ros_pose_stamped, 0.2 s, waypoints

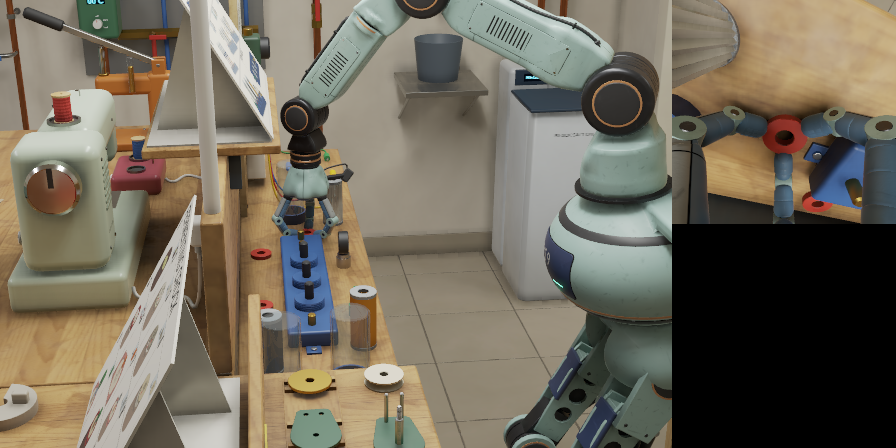R 500 -250 -23, 1 0 -100, 19 98 0, 34, tips 0 -25 132, 22 13 132, -21 12 132. Base. Camera 603 1614 747, -8 -93 -37, -100 9 -2
pose: {position: {x: 0.5004, y: -0.2505, z: -0.0234}, orientation: {x: 0.093, y: 0.996, z: 0.000, w: 0.006}}
gripper: {position: 0.0338}
thumb: {thumb_x: 0.0000, thumb_y: -0.0251, thumb_z: 0.1324}
index: {index_x: 0.0221, index_y: 0.0125, index_z: 0.1319}
middle: {middle_x: -0.0213, middle_y: 0.0117, middle_z: 0.1324}
base: {forward: 0.0000, left: 0.0000, turn_left: 0.000}

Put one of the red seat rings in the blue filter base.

pose: {position: {x: 0.4986, y: -0.2478, z: -0.0114}, orientation: {x: 0.093, y: 0.996, z: 0.000, w: 0.006}}
gripper: {position: 0.0188}
thumb: {thumb_x: 0.0000, thumb_y: -0.0228, thumb_z: 0.1314}
index: {index_x: 0.0178, index_y: 0.0104, index_z: 0.1300}
middle: {middle_x: -0.0177, middle_y: 0.0101, middle_z: 0.1310}
base: {forward: -0.0001, left: 0.0001, turn_left: 0.000}
